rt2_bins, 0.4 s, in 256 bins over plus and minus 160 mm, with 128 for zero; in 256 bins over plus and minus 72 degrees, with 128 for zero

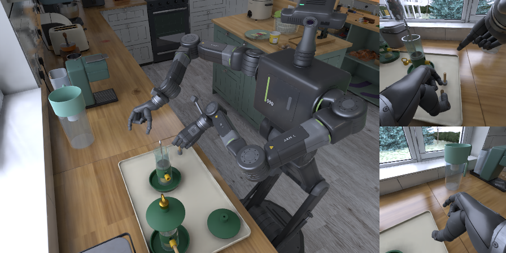R 536 -317 148, 44 38 -81, 65 -76 0, 47, tips 15 4 124, 15 89 125, 6 44 74, -10 41 66, -21 39 60. L 391 -235 78, 21 -53 -82, -93 -37 0, 12, tips 17 -27 107, 18 -65 108, 7 -43 74, -10 -40 66, -22 -39 59. Base. Camera 757 575 860, -36 -69 -62, -87 49 -3

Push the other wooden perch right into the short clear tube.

0 128 128 128 128 128 128 128 128 128 128 128 128 128 128 128 128 128 128 128 128 128 128 128 128 111 128 128 127 248 128 127 128 128 132 128 128 128 128 128 128 128 128 128 128 128 128 128
